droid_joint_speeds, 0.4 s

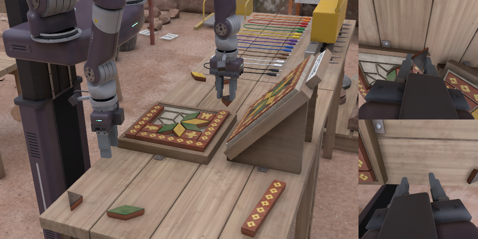R joints 19 24 69 105 -3 -18 -29, 222 -241 63, 0 2 -100, 22 -98 -2, 50. L joints -7 58 8 108 -5 7 99, 421 149 83, 0 1 -100, 100 -5 0, 32. Torso joints 849. Base. Camera 847 -1184 711, -36 81 -45, 92 39 -3

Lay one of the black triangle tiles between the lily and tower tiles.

[1.01, 0.19, -0.27, -0.33, -0.01, 0.41, 0.52, 0.47, -0.57, 0.02, 0.02, -0.08, 0.13, 0.04, 0.52, 0.99, 0.000, 0.000, 0.000, 0.000]
